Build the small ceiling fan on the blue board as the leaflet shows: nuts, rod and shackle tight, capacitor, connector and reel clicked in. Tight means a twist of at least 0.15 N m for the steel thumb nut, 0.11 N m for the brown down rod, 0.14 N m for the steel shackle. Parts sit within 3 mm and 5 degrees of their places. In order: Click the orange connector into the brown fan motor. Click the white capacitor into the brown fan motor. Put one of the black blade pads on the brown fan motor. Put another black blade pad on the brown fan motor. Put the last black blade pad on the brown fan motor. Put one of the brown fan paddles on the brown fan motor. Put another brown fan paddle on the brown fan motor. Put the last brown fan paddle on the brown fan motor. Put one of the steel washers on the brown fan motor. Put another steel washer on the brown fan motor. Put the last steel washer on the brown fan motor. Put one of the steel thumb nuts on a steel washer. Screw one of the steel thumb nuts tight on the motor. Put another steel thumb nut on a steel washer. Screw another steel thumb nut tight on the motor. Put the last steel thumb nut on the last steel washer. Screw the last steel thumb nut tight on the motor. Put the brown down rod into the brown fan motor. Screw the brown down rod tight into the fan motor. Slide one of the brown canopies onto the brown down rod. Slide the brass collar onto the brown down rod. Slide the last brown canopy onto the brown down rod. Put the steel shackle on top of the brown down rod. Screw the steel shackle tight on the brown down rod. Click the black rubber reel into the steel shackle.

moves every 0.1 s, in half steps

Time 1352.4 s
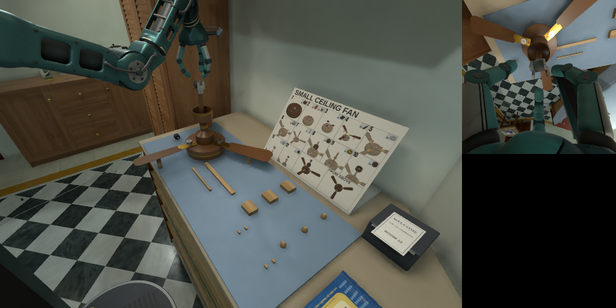C536 R471555451500600500483500401061t500450653i528516652m471517652e437536390

R500498500e503504506
Re505504507
Re505508507
Re505510509
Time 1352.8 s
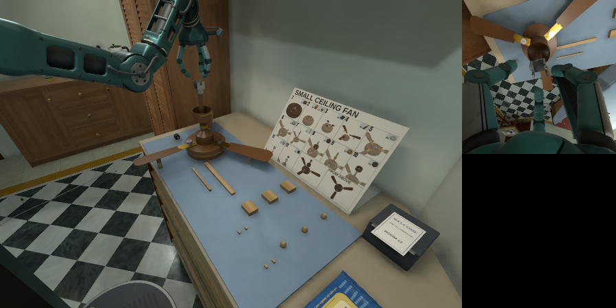C536 R471555451500600500483500401061t500450653i528516652m471517652e438538391

Re505510509
Re505510509
Re505510509
Re507510509
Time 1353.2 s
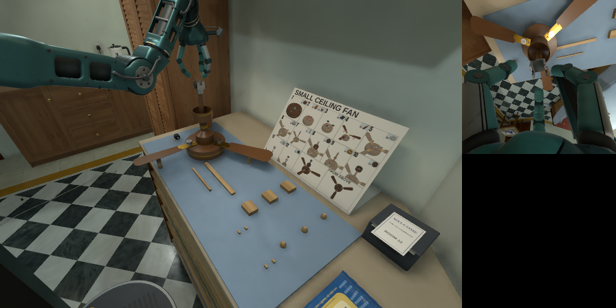C536 R471555451500600500483500401061t500450653i528516652m471517652e439540393

Re507510509
R500498500e505508509
Re505506509
Re505508507
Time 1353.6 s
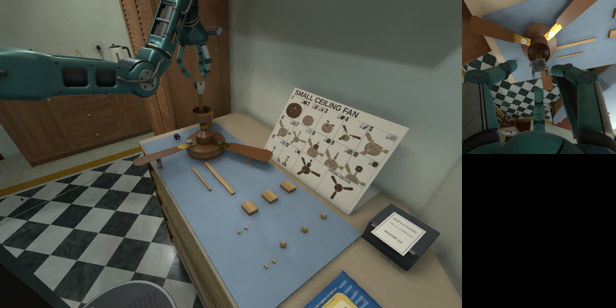C536 R471555451500600500483500402061t500450653i528516652m471517652e441542395

Re505508507
Re505506507
Re505506507
Re505506507
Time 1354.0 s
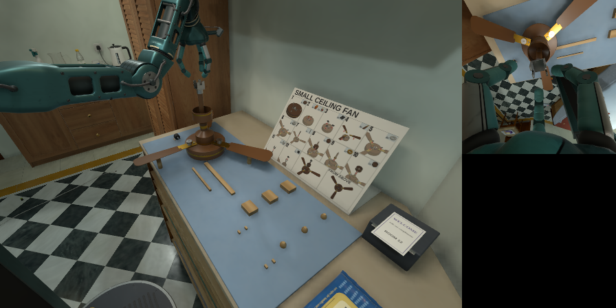C536 R471555451500600500483500401061t500450653i528516652m471517652e442544396

Re505506507
Re505504507
Re503504508
Re503504506
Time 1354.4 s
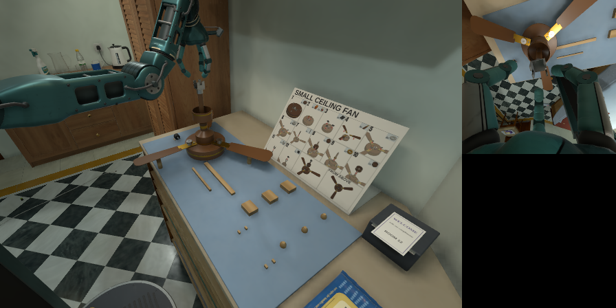C536 R471555451500600500483500401061t500450653i528516652m471517652e442545397

Re503504504
Re503502504
Re502504502
R500502500e501504504
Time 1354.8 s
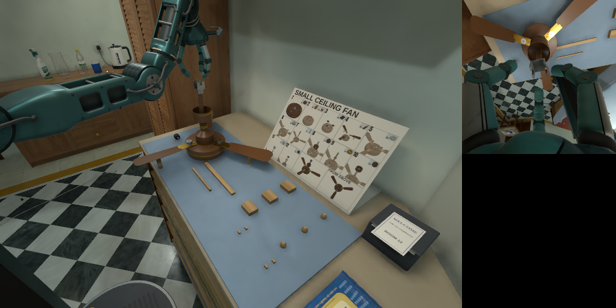C536 R471555451500600500483500401061t500450653i528516652m471517652e443546398

Re502502502
hold
Re500500502
R500500500500500500500
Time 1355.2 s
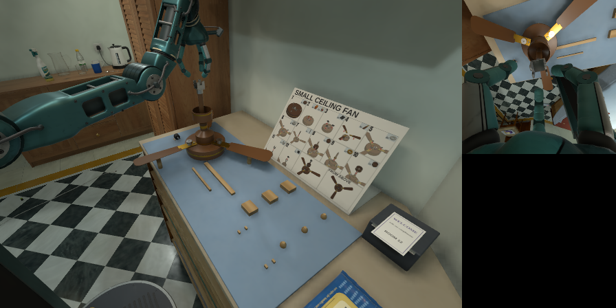C536 R471555451500600500483500401061t500450653i528516652m471517652e443546398

Re498502500
hold
hold
hold
